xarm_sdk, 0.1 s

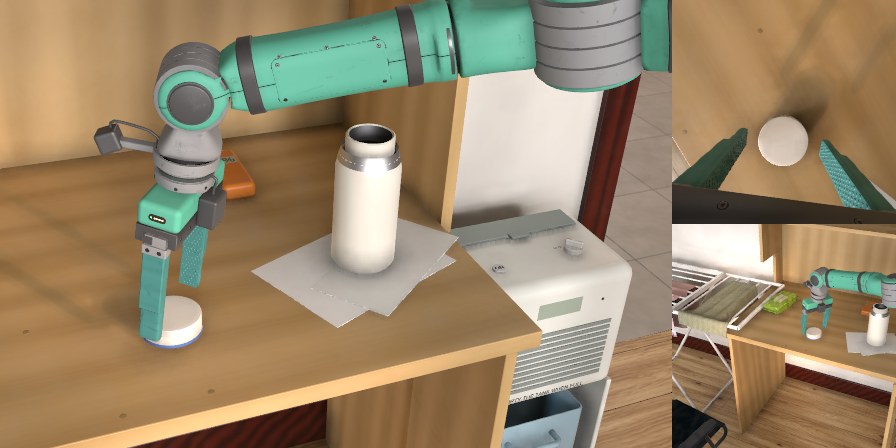R 882 107 41, 14 2 -99, 13 -99 0, 100. Camera 390 864 683, 31 -80 -51, -92 -38 4
arm.set_servo_cartesian([881.6, 107.0, 41.0, -179.8, -7.9, 7.3])
arm.set_gripper_position(664)

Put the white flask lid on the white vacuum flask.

arm.set_servo_cartesian([880.7, 110.1, 21.6, -179.9, -7.7, 7.4])
